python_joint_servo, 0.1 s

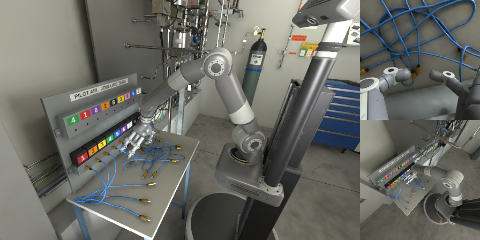R joints -33 26 -26 108 -148 -47 108, 605 118 775, 15 5 -99, 17 98 8, 37, tips 0 -31 158, 30 125 157, 0 29 160, -30 124 157. Torso joints 561. Camera 97 750 1353, 36 -82 -45, -90 -43 6
arm.servo_j([-0.576, 0.462, -0.454, 1.884, -2.586, -0.817, 1.891])
arm.gripper.move(0.037)
arm.move_thumb(0.000, -0.031, 0.158)
arm.move_index(0.030, 0.125, 0.157)
arm.move_middle(0.000, 0.029, 0.160)
arm.move_ring(-0.030, 0.124, 0.157)
torso.move(0.561)

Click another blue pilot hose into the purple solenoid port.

arm.servo_j([-0.581, 0.467, -0.458, 1.879, -2.589, -0.824, 1.906])
arm.move_thumb(0.000, -0.032, 0.159)
arm.move_index(0.030, 0.124, 0.157)
arm.move_middle(0.000, 0.030, 0.160)
arm.move_ring(-0.030, 0.123, 0.157)
